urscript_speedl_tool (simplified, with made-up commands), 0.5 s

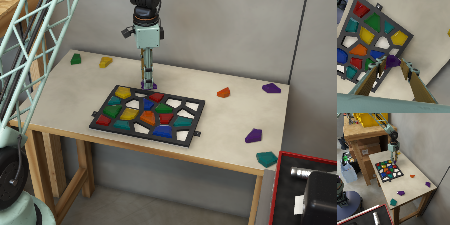R -59 1000 1544, 1 100 2, -17 -2 99, 56. Camera 1935, 1 60 80, 100 -2 0

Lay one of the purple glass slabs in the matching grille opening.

speedl(in_tool([0.106, -0.101, 0.050, -0.02, -0.01, 0.82]), a=5)
rq_move(194)
